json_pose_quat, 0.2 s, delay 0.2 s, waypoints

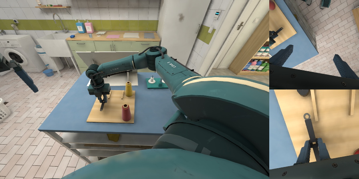R 520 -198 50, 0 0 -100, -67 -74 0, 21. L 460 69 318, 0 0 -100, 0 100 0, 110. Base. Head -44 42. Camera 90 -58 509, 54 -52 -67, -69 -72 0
{"right": {"position": [0.520, -0.198, 0.050], "rotation": [0.002, 0.933, -0.360, -0.002], "gripper": 0.021}, "left": {"position": [0.460, 0.069, 0.318], "rotation": [0.000, -0.001, 1.000, 0.000], "gripper": 0.110}, "base": [0.000, 0.000, 0.000], "head": [-0.766, 0.731]}

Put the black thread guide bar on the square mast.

{"right": {"position": [0.478, -0.325, 0.145], "rotation": [0.020, 0.989, -0.141, -0.031], "gripper": 0.000}}
